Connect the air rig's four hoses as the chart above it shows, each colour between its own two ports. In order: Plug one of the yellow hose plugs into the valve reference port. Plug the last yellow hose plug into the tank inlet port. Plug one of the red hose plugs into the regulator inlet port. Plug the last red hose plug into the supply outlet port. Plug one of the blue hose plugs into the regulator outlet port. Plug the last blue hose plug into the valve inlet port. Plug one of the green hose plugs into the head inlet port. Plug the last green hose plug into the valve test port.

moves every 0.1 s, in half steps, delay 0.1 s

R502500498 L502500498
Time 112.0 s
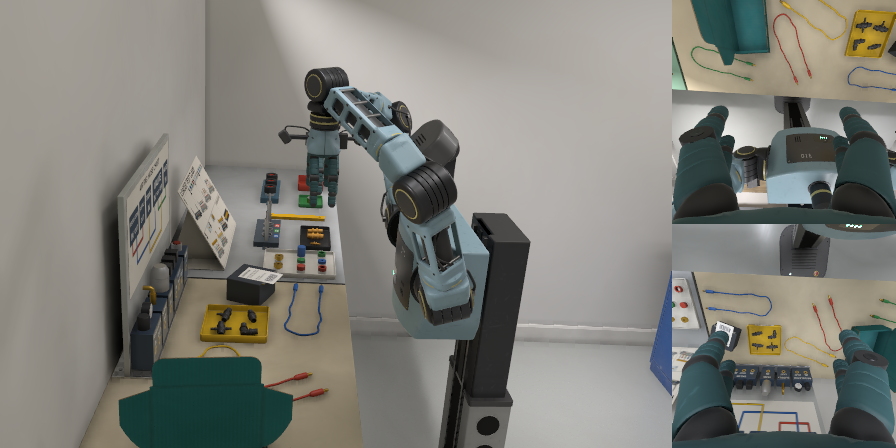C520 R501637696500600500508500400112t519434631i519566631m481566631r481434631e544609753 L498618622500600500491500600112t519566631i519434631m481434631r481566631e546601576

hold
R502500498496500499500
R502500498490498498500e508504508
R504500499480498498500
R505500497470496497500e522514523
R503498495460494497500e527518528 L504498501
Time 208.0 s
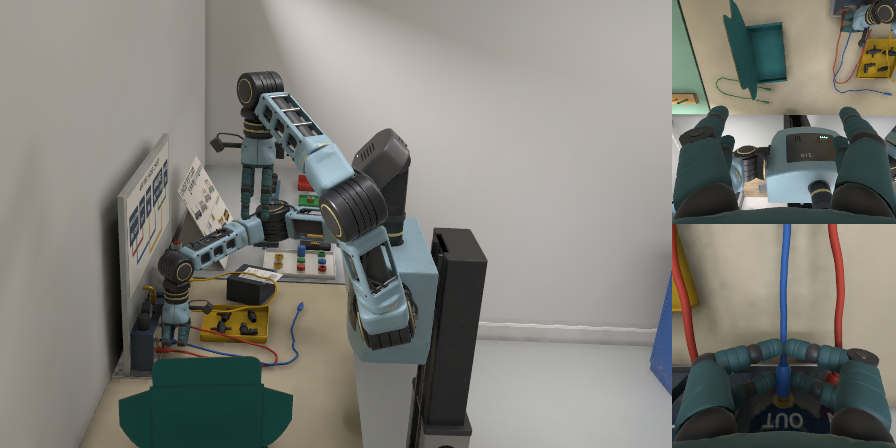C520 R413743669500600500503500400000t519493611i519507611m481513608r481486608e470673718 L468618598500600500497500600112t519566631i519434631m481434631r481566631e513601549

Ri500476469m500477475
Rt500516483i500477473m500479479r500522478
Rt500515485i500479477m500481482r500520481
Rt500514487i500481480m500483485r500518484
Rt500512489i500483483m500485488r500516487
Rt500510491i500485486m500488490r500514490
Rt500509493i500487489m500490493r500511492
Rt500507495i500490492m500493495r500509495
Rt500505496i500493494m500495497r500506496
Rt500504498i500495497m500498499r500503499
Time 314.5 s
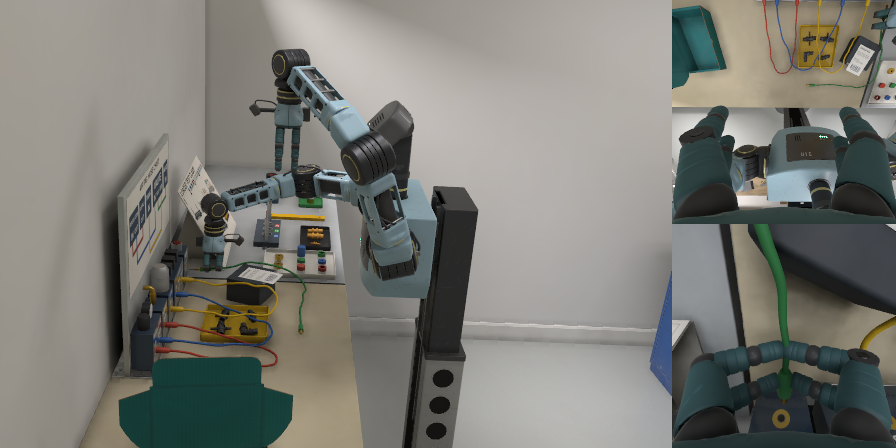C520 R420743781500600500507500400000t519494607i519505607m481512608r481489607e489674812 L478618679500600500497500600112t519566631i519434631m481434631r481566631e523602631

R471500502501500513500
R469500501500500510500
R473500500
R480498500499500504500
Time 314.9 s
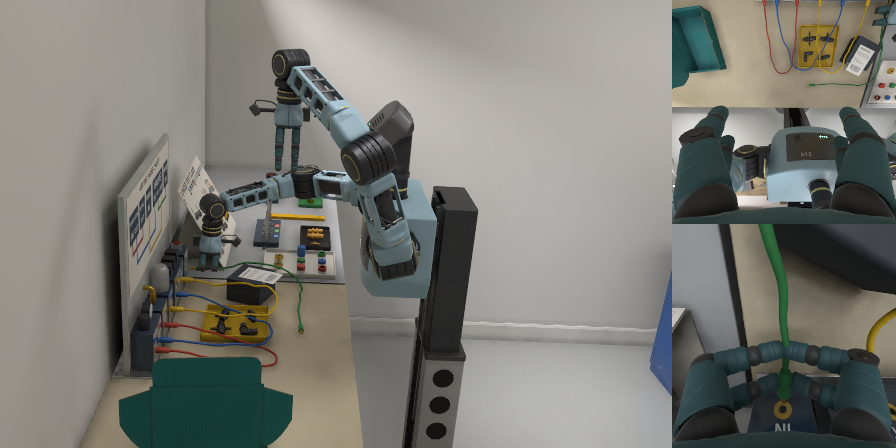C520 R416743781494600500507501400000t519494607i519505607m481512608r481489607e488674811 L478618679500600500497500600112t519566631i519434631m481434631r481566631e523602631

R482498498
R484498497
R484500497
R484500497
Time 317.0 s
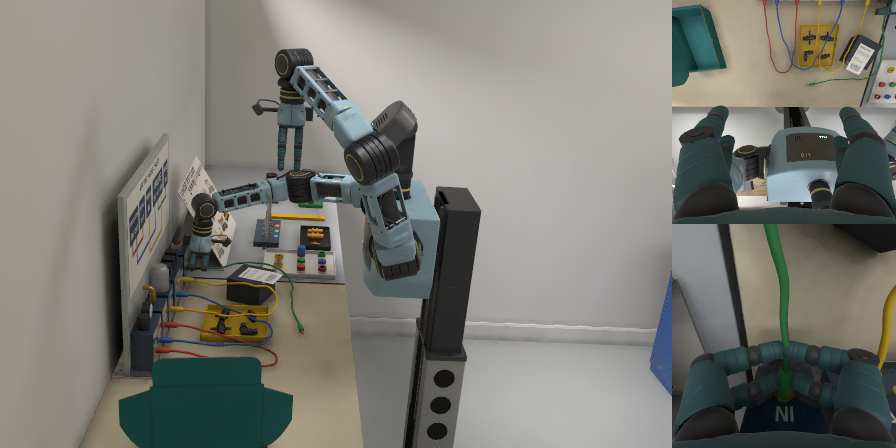C520 R408743781492600500507500400000t519494607i519505607m481512608r481490607e483675803 L479618679500600500497500600112t519566631i519434631m481434631r481566631e523602631

R502500498
R506500499
R509498498
R509498498
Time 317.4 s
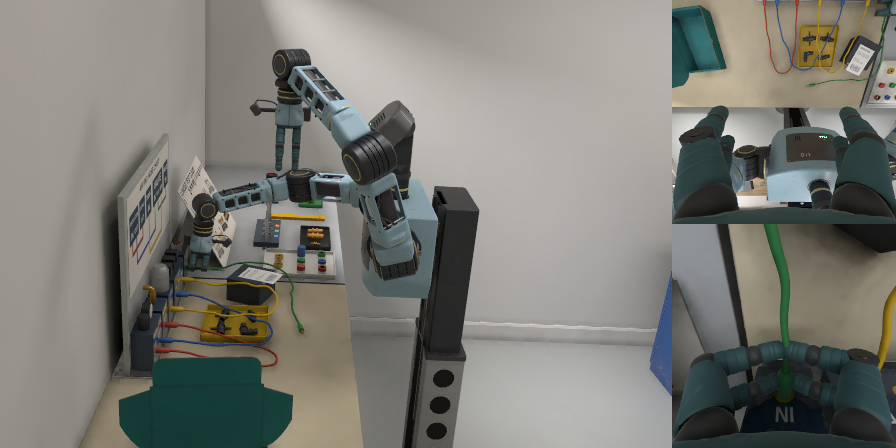C520 R408743781491600500507500400000t519494607i519505607m481512608r481489607e484675805 L478618679500600500497500600112t519566631i519434631m481434631r481566631e523602631

hold
hold
hold
Ri500480477m500476475r500522476
Rt500510491i500485485m500481483r500517484
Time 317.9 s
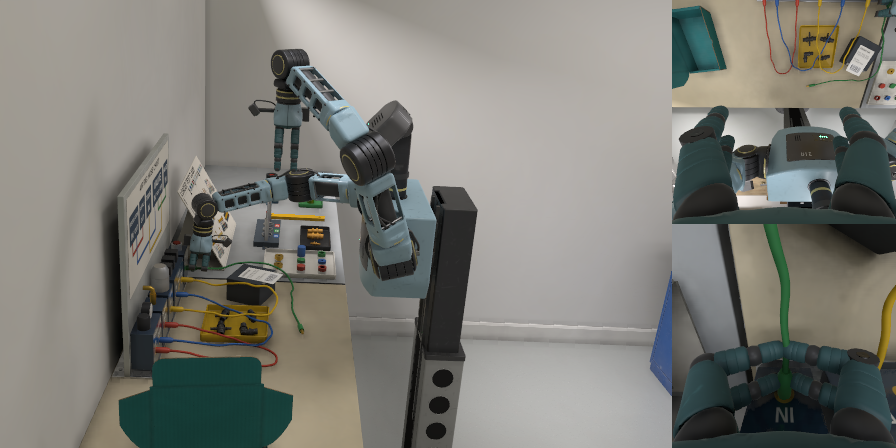C520 R409743781492600500506500400000t519494607i519505607m481512608r481489607e485675806 L477618679500600500497500600112t519566631i519434631m481434631r481566631e523602631

Rt500498498i500500497m500494495r500505496
Rt500489502i500511502m500505501r500494502
Rt500487502i500514502m500506501r500492502
Rt500489503i500512501m500506501r500492502
Rt500496501i500506501
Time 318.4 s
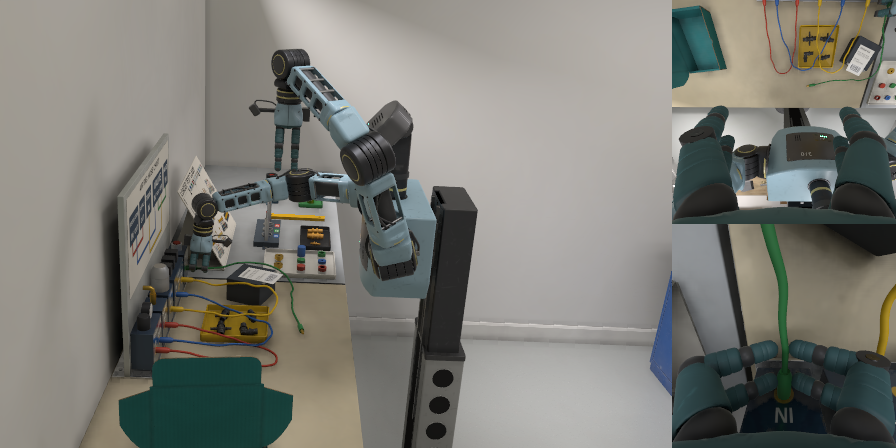C520 R409743781493600500507500400013t519485608i519514608m481516608r481485608e485675806 L478618679500600500497500600112t519566631i519434631m481434631r481566631e523602630

Ri500501500m500501500r500499500
R500500498t500501500i500499500
hold
hold
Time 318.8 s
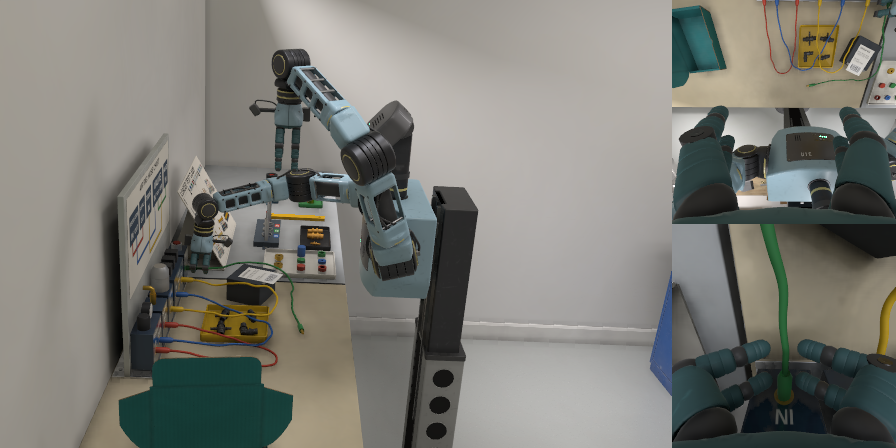C520 R409744781493600500507500400022t519481609i519519609m481519609r481481609e485675806 L478618679500600500497500600112t519566631i519434631m481434631r481566631e523602631

hold
hold
R508480500e499484504
R515460499e507478514
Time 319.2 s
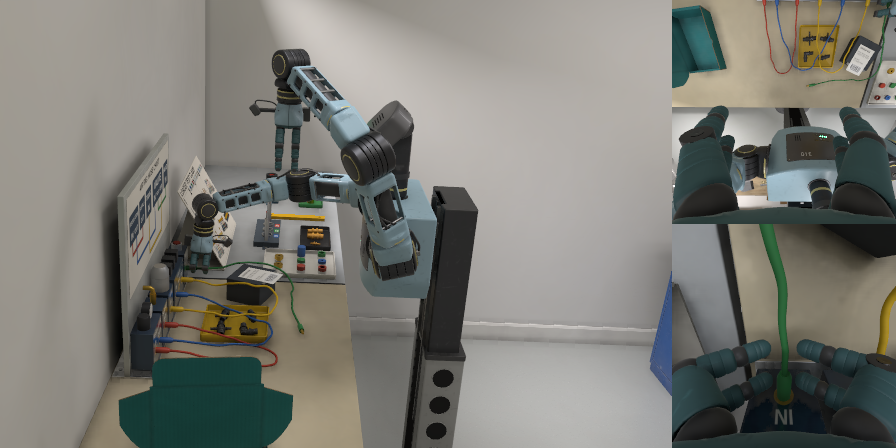C520 R409743781493600500507500400021t519481609i519519609m481519609r481481609e485675806 L478618679500600500497500600112t519566631i519434631m481434631r481566631e523602631

R535436499500494500500e521470533
R559424494500484500500e533472546
R588430474500464498500e545470555
R610446448500446498500t500497500i500503500m500503500r500497500
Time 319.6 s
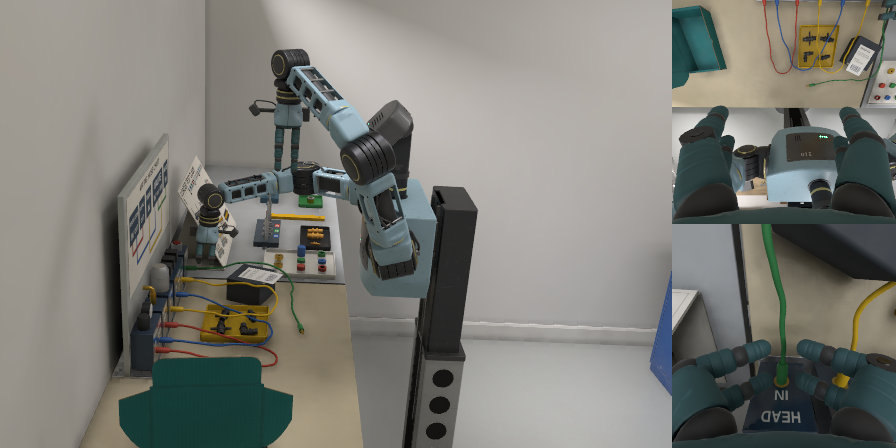C520 R415734780492600499512500401021t519481609i519519609m481519609r481481609e488671811 L477618679500600500497500600112t519566631i519434631m481434631r481566631e523602630

R623468425501430496500
R626482409501424494500t500498500i500502500r500498500
R626492403501418494500
R626496401501418494500
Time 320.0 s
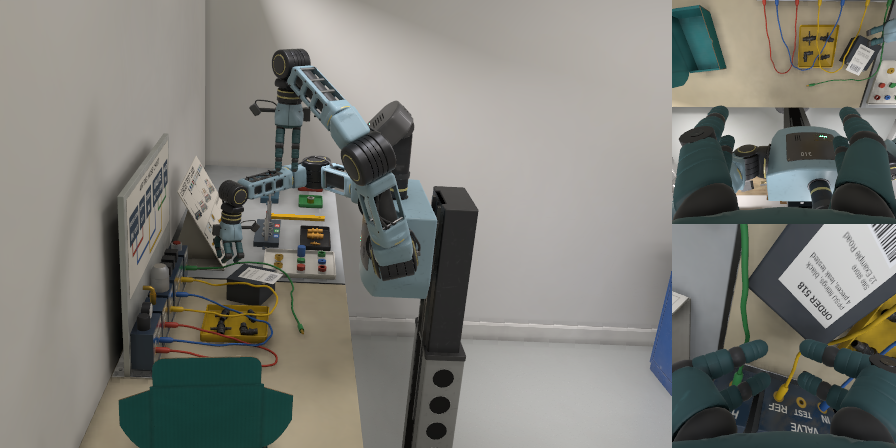C520 R434728769494600498547501412026t519479609i519521609m481521609r481479609e496668819 L478618679500600500497500600112t519566631i519434631m481434631r481566631e523602631

R627498399501418494500
R629498399503418495500
R629502399503418497500e476498478
R627506399503418497500
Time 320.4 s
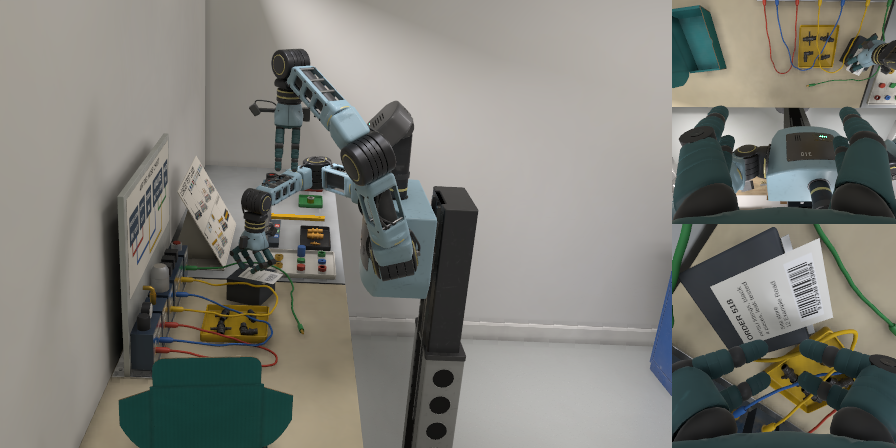C520 R454728753497600498582501442026t519479609i519521609m481522609r481479609e496668819 L478618679500600500497500600112t519566631i519434631m481434631r481566631e523602631

R625516398503418497500
R624524400503418497500
R619534407503422497500
R609542415501428496500
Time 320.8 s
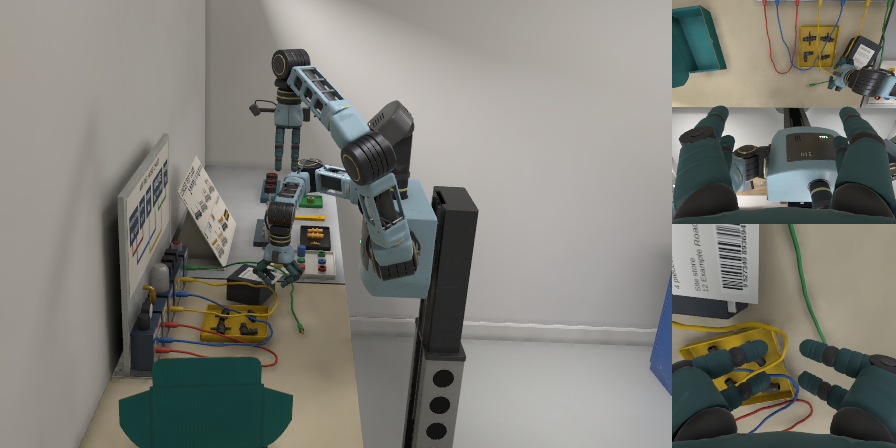C520 R472730738498600499598502479026t519479609i519521609m481522609r481479609e490669813 L478618679500600500497500600112t519566631i519434631m481434631r481566631e523602631

R589552431500440498500
R566560449500454498500
R542558468500470500500
R522550482498482500500
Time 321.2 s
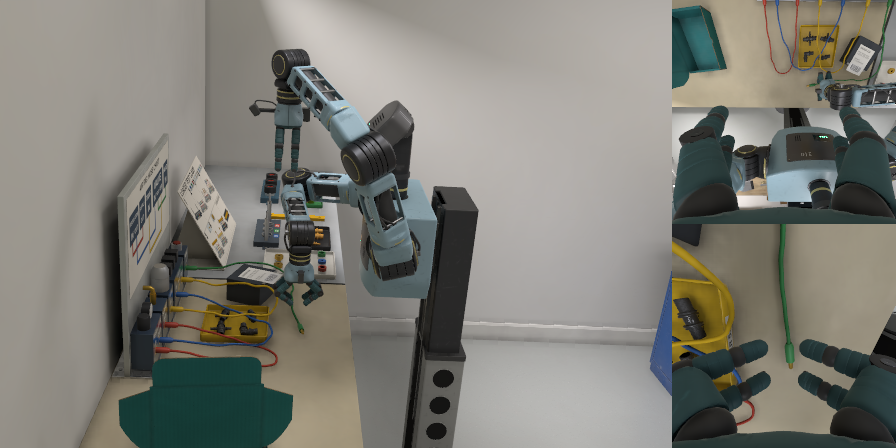C520 R488740726500600500599500517026t519479609i519521609m481522609r481479609e482675802 L478618678500600500497500600112t519566631i519434631m481434631r481566631e523602631

R511534494
hold
hold
hold
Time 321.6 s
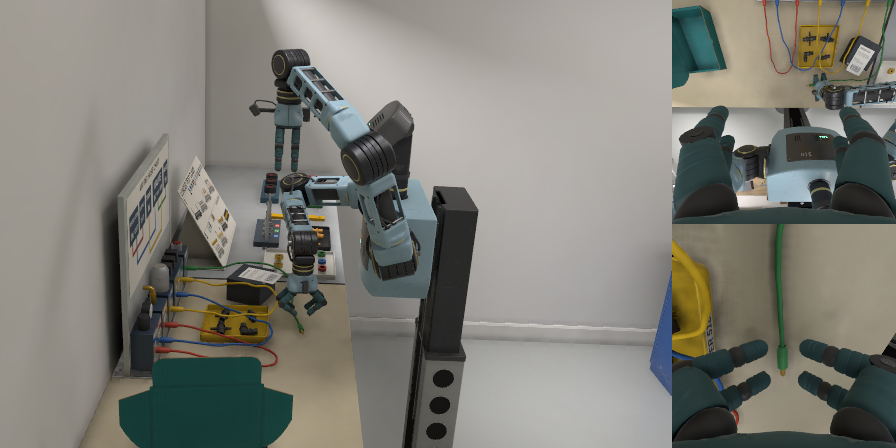C520 R490745724500600500597500522026t519479609i519521609m481522609r481479609e481678799 L478618679500600500497500600112t519566631i519434631m481434631r481566631e523602631

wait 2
R498514500502500500500
R498530502
R498544502
R497548503500498500500t500505500i500495500m500495500r500505500
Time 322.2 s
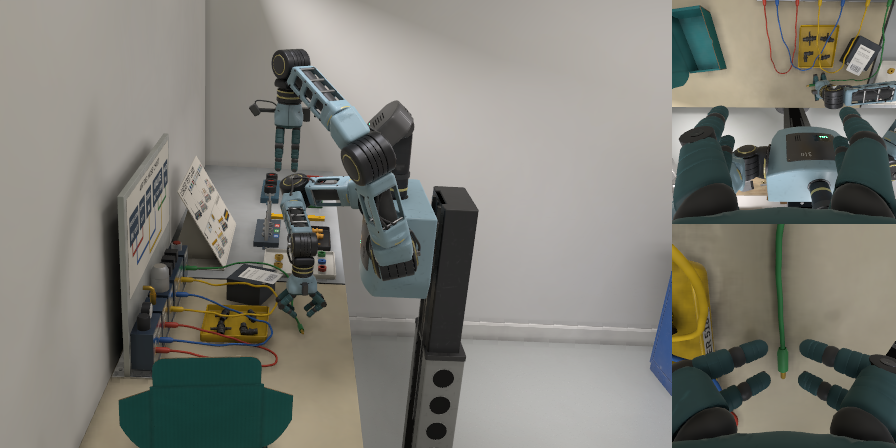C520 R489747724500600500597500522026t519479609i519521609m481522609r481479609e481679799 L478618679500600500497500600112t519566631i519434631m481434631r481566631e523602631

R500544502
R502536502t500505500i500495500m500495500r500505500
R502522500t500505500i500495500m500495500r500505500
Rt500505500i500495500m500495500r500505500
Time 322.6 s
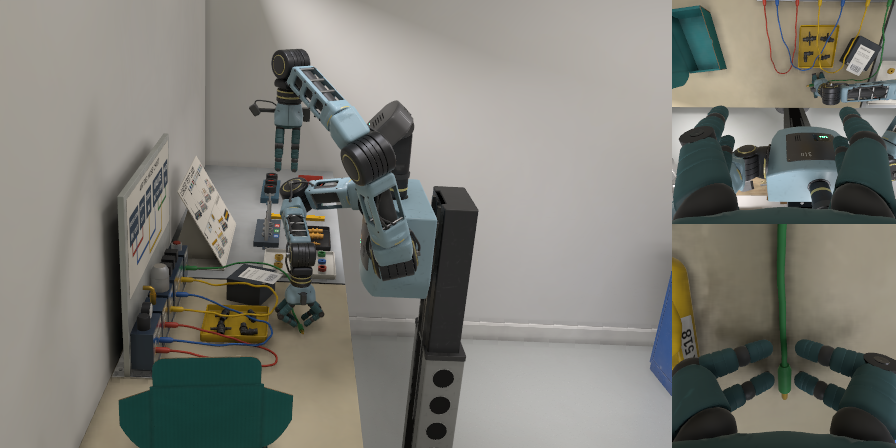C520 R489755725500600500597500523017t519483609i519517609m481517609r481483609e482682799 L478618679500600500497500600112t519566631i519434631m481434631r481566631e523602631

Rt500505500i500495500m500495500r500505500
Rt500505500i500495500m500500501r500499500
Rt500505500i500495500m500501500r500499500
Rt500505500i500495500
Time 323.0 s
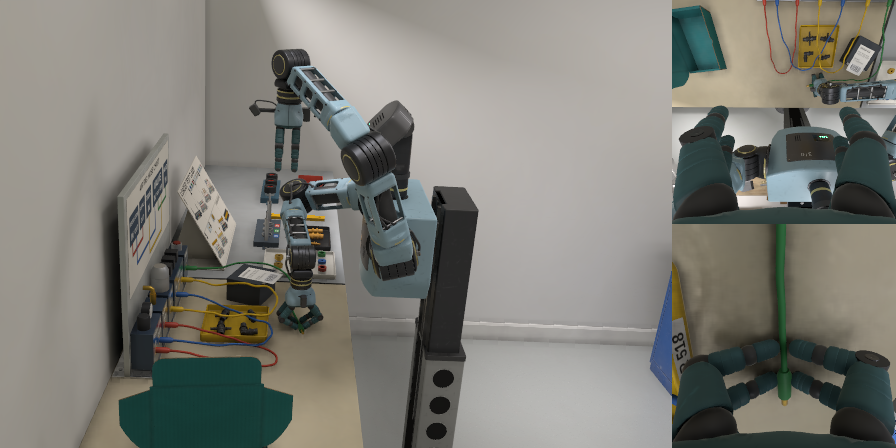C520 R489756725500600500597500523005t519489609i519511609m481514610r481486610e482683799 L478618679500600500497500600112t519566631i519434631m481434631r481566631e523602631

Rt500506500i500495500
Rt500504497i500494496m500494497r500506497
Rt500511490i500483485m500483487r500517487
Rt500517482i500476473m500476476r500524476
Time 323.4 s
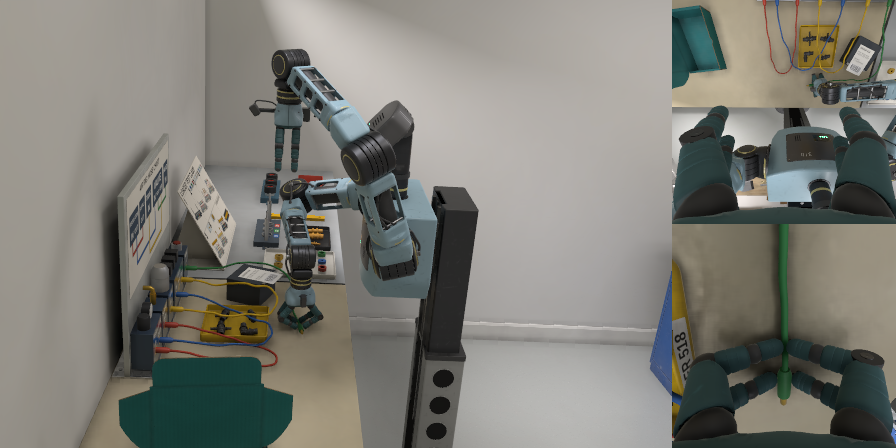C520 R489756725500600500597500523002t519492611i519510611m481515609r481485609e482683798 L478618679500600500497500600112t519566631i519434631m481434631r481566631e523602631

Rt500518480i500475470m500475473r500524473
Rm500476475r500523475
Rt500518481
Rt500517483i500477474m500478478r500521478
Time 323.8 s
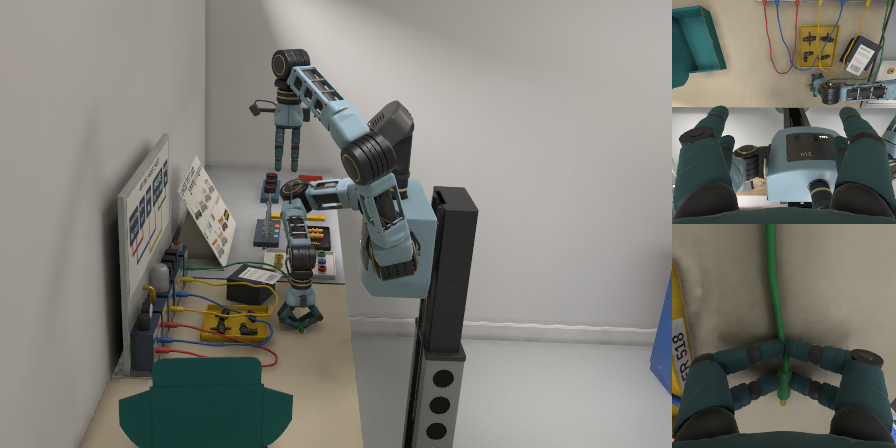C520 R489756725500600500597500523000t519492609i519508609m481511607r481489607e482683799 L478618679500600500497500600112t519566631i519434631m481434631r481566631e523602631

Rt500515485i500478478m500480481r500520481
Rt500514487i500480480m500481483r500519483
Rt500509490i500485486m500486488r500514488
Rt500498497i500498496m500497497r500503497
Rt500490500i500509500m500506501r500494501
Rt500490501i500511501m500507502r500493502
Rt500491502i500511502m500507502r500493502
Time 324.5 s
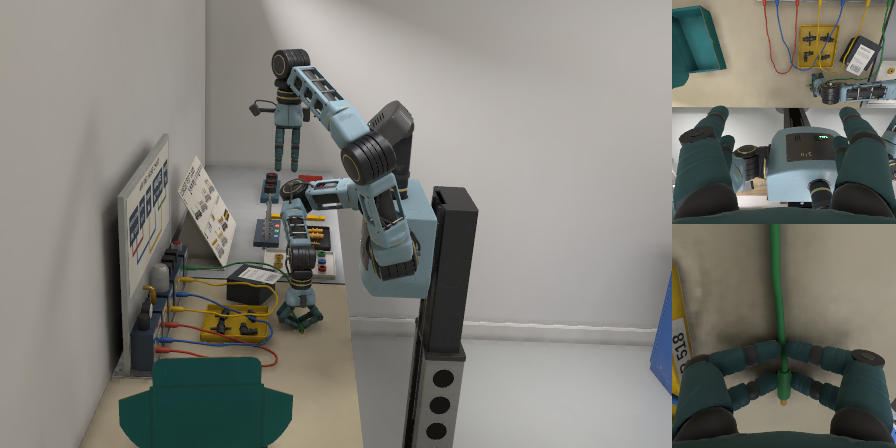C520 R489756725500600500597500523005t519489608i519510608m481514608r481487608e482683799 L478618679500600500497500600112t519566631i519434631m481434631r481566631e523602631

Rt500496500i500505501m500504501
Rt500499500m500501500r500499500
hold
R500502500m500499500
Rt500505500i500495500m500495500r500505500
hold
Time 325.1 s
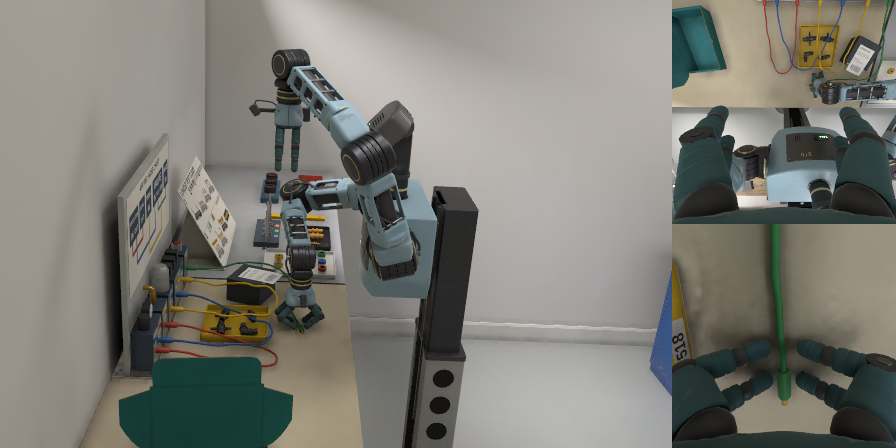C520 R489756725500600500597500523021t519481609i519519609m481519609r481482609e482683798 L478618679500600500497500600112t519566631i519434631m481434631r481566631e523602631

R502504500t500505500i500495500m500495500r500505500
Rt500505500i500495500m500495500r500505500
Rt500505500i500495500m500500501r500500501
Rt500505500i500495500m500501500r500499500
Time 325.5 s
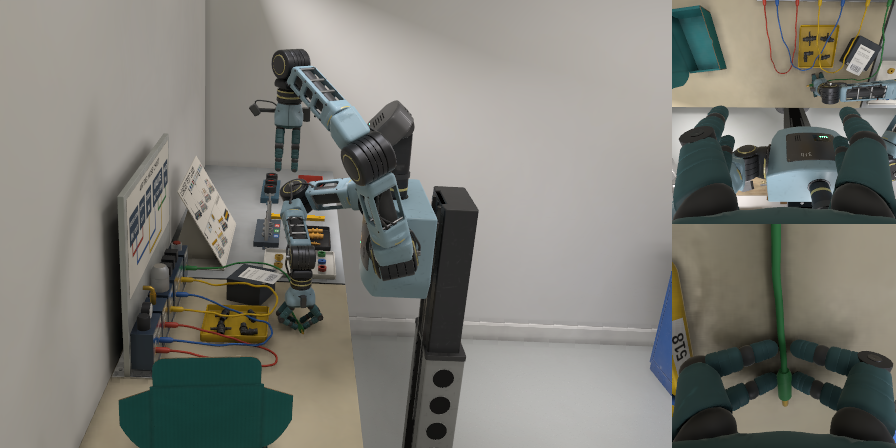C520 R489756725500600500597500523008t519488609i519513609m481514609r481486609e482683798 L478618679500600500497500600112t519566631i519434631m481434631r481566631e523602631

Rt500505500i500495500
Rt500505500i500495500
Rt500501500i500499500
Rt500507494i500489491m500488492r500512492
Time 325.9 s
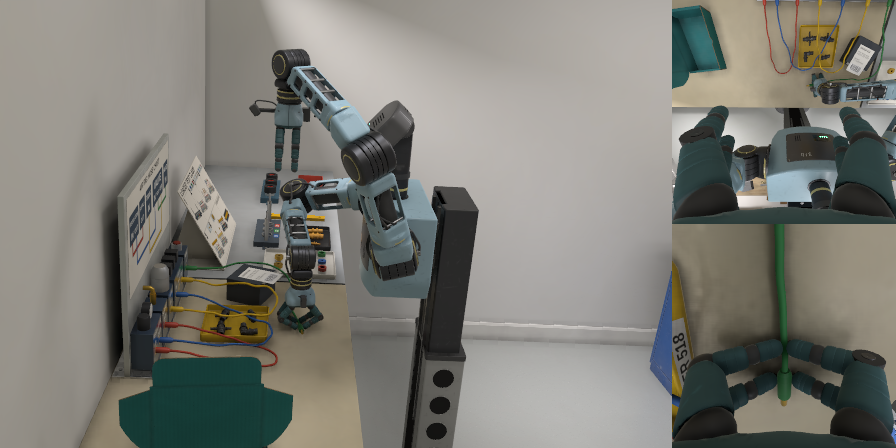C520 R489756725500600500597500523002t519492610i519510610m481515609r481485609e482683798 L478618678500600500497500600112t519566631i519434631m481434631r481566631e523602631

Rt500513487i500480480m500479482r500521482
Rt500517482i500475472m500475474r500524474
Ri500476473r500523475
Ri500477474m500477475r500522476
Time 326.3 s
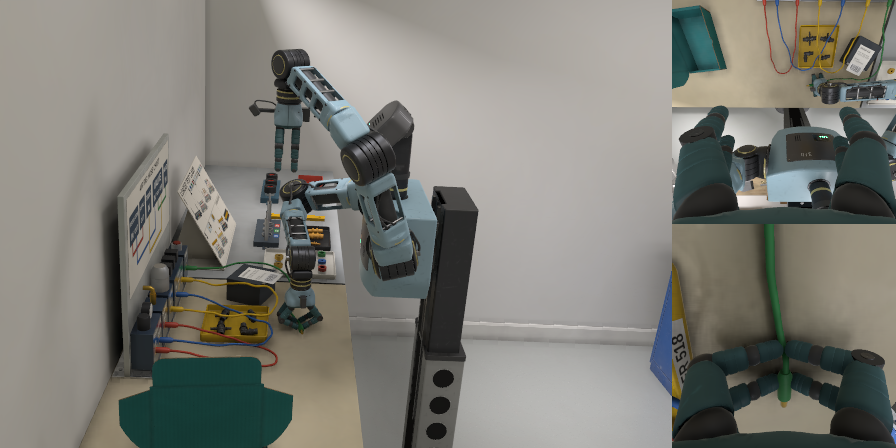C520 R489757725500600500597500523000t519492608i519508608m481512607r481489607e482683798 L478618679500600500497500600112t519566631i519434631m481434631r481566631e523602631

hold
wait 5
R502480500500502500500e497486497
R502458500500506500500
R498424502500520500500
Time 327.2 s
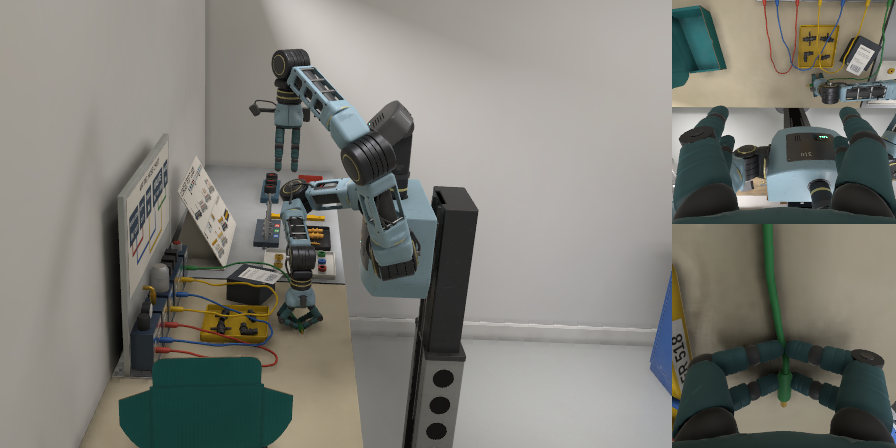C520 R489756725500600500597500523000t519492608i519508608m481512607r481489607e482683799 L478618679500600500497500600112t519566631i519434631m481434631r481566631e523602631

R492400507500538500500
R478378516502558500500t500516484
R461370526502574500500
R434384541502584498500
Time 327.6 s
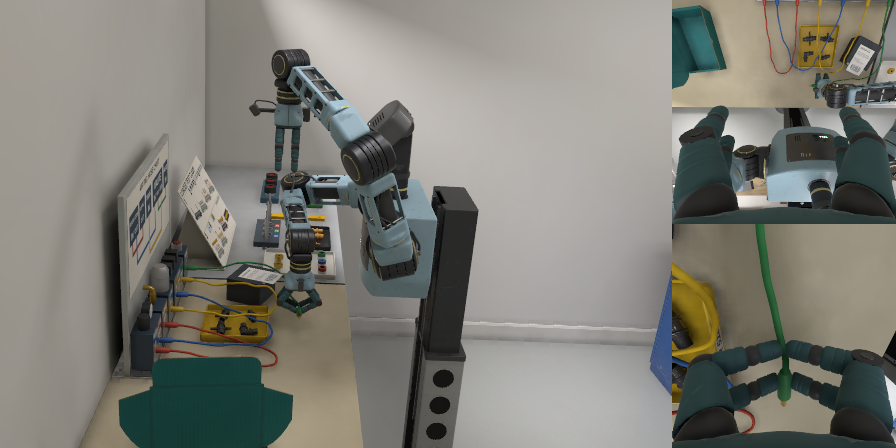C520 R488744725500600500599500510000t519492608i519508608m481512607r481489607e482676801 L478618679500600500497500600112t519566631i519434631m481434631r481566631e523602630

R404406553500588498500
R380436560500588500500e526466539
R367458563500588500500e522474531
R362480562502588500500
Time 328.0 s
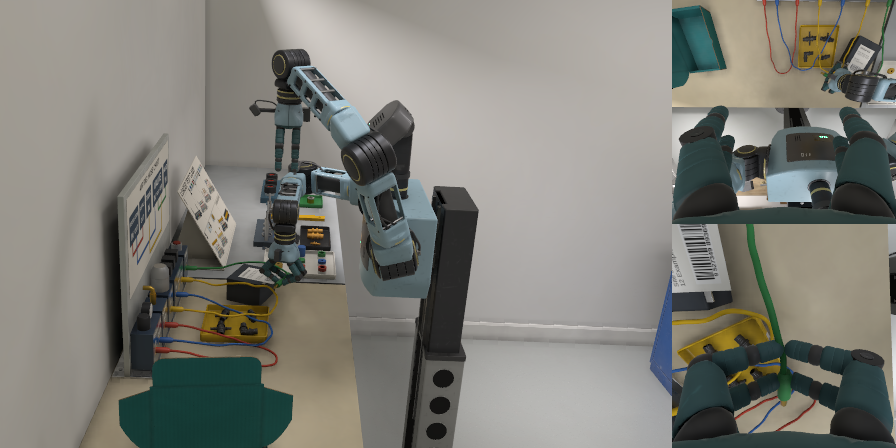C520 R473725733501600500591500459000t519492608i519508608m481512607r481489607e486669808 L478618679500600500497500600112t519566631i519434631m481434631r481566631e523602630

R356498558502588500500
R356520550502590502500
R358540542502590502500
R368560532502586502500
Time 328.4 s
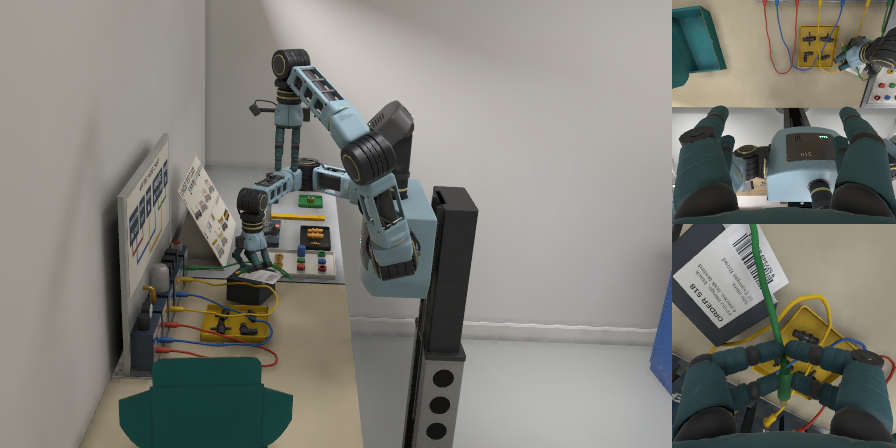C520 R450724743502600500560499420000t519492608i519508608m481512607r481489607e487668809 L478618679500600500497500600112t519566631i519434631m481434631r481566631e523602631

R382572523502578502500
R405578514501562504500e472528451
R429576507501544504500e475526454
R449562501501526504500
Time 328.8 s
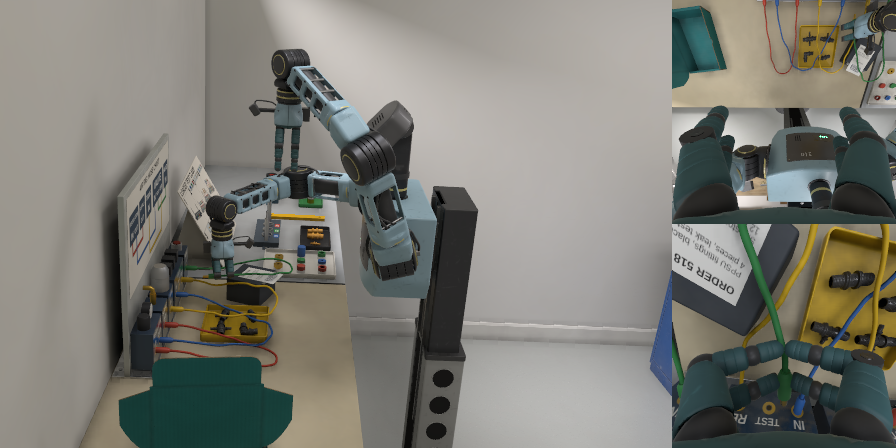C520 R430734747502600500519499402000t519492608i519508608m481512607r481489607e482672802 L477618679500600500497500600112t519566631i519434631m481434631r481566631e523602631

R461548500
R476528499
hold
R496504499
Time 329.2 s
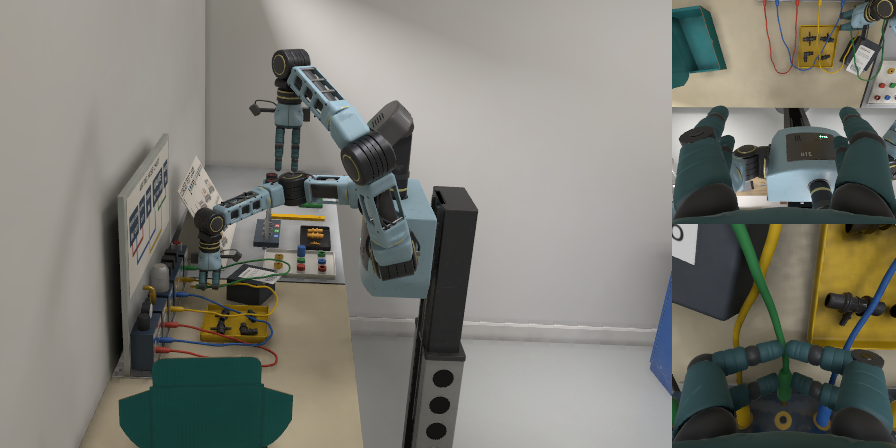C520 R422743748501600500507500400000t519492608i519508608m481512607r481489607e479675796 L478618679500600500497500600112t519566631i519434631m481434631r481566631e523602630

hold
hold
hold
R492498498
R480496498
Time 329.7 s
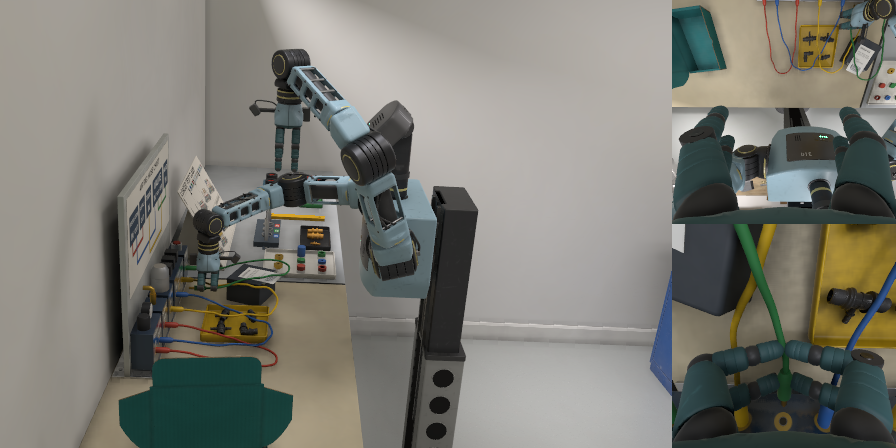C520 R421744748501600500508500400000t519492608i519508608m481512607r481489607e479676796 L478618679500600500497500600112t519566631i519434631m481434631r481566631e523602630

R472496498
R468496497
R474496498
R480496500
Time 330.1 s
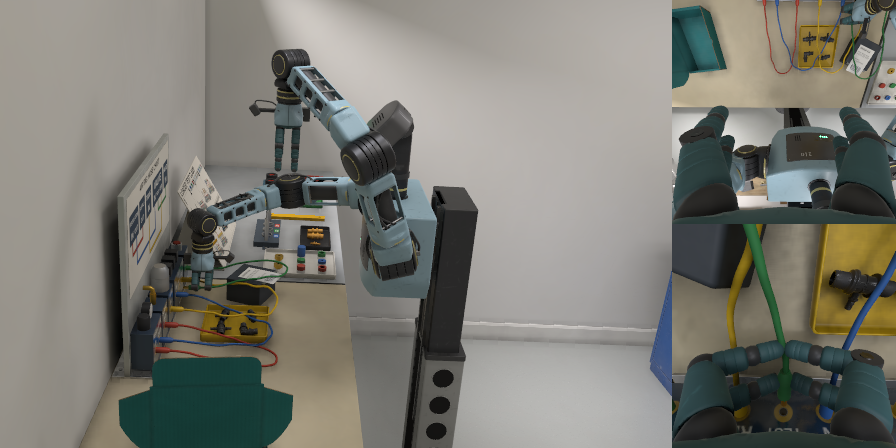C520 R416743747501600500508500400000t519492607i519508608m481512607r481489607e478676793 L478618679500600500497500600112t519566631i519434631m481434631r481566631e523602631

R484498499
R484500499
R484500499
R482500498
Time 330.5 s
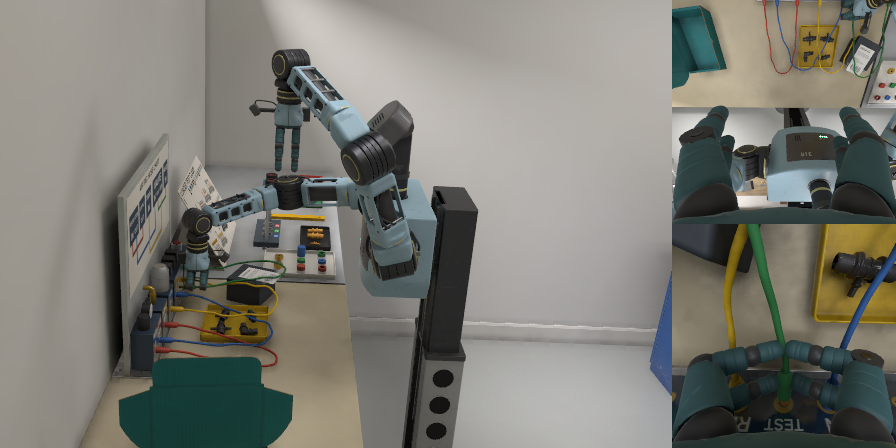C520 R413743747501600500507500400000t519492607i519508608m481512607r481489607e476676789 L478618679500600500497500600112t519566631i519434631m481434631r481566631e523602630

R482500498
R480500500
R480500500
R476500499
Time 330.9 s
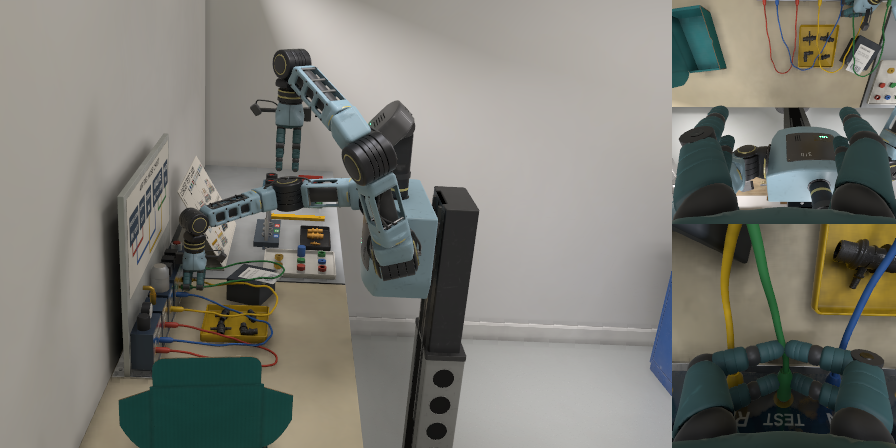C520 R411743747501600500508500400000t519492607i519508608m481512607r481489607e476676786 L478618679500600500497500600112t519566631i519434631m481434631r481566631e523602631

R474500498
R474502498
R476500499
R478500499r500522477
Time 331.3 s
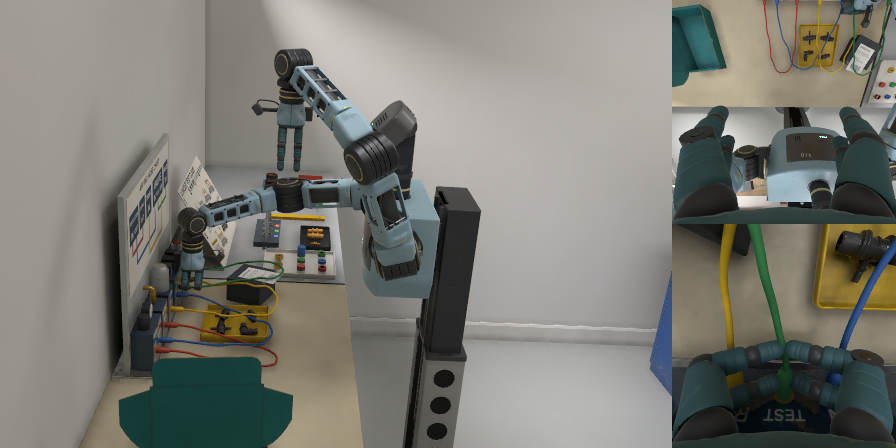C520 R410743747500600500508500400000t519492607i519508608m481512607r481490606e475677783 L479618679500600500497500600112t519566631i519434631m481434631r481566631e523602631

R492502500t500515486i500478477m500479479r500520481
R504502499t500514487i500479479m500480481r500519482
R510502500i500479478
R513502499t500513488i500480480m500481483r500518484
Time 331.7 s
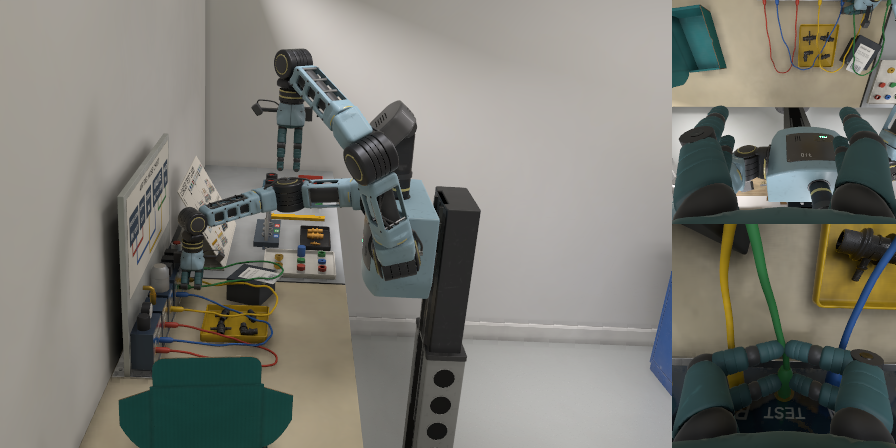C520 R410743747499600500508500400000t519492608i519508608m481512607r481490606e475677784 L478618679500600500497500600112t519566631i519434631m481434631r481566631e523602631

Rt500512490i500482484m500483486r500516487
R511502498t500510492i500484486m500485488r500513489
Rt500509494i500487489m500487491r500511492
Rt500507495i500489492m500490493r500509494
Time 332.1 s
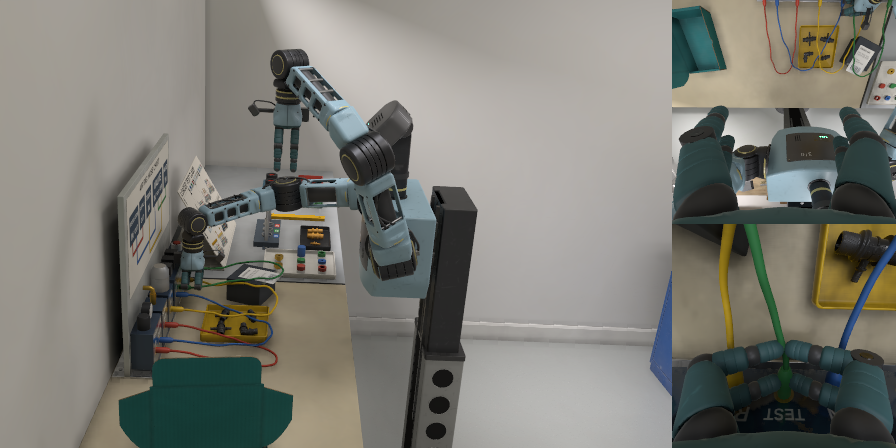C520 R410743747500600500507500400000t519492608i519508608m481512607r481490606e475676786 L477618679500600500497500600112t519566631i519434631m481434631r481566631e523602630

Rt500505497i500492495m500493496r500506497
Rt500504498i500495497m500496498r500503499
Rt500502499i500497498m500498499r500501500
hold
hold
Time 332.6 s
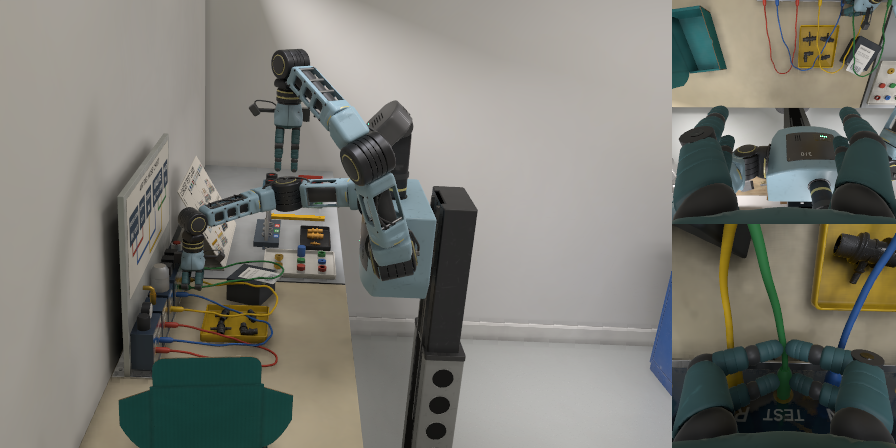C520 R410743747500600500507500400001t519492609i519509609m481513607r481488607e475676786 L478618679500600500497500600112t519566631i519434631m481434631r481566631e523602630

Rr500503499
R506502501t500501499i500497498m500498500r500502500
R504502501t500497500i500502499m500501501r500499501
R502502500t500492500i500507500m500505501r500495501
Rt500491500i500509500m500506501r500494501
Rm500505501r500494501
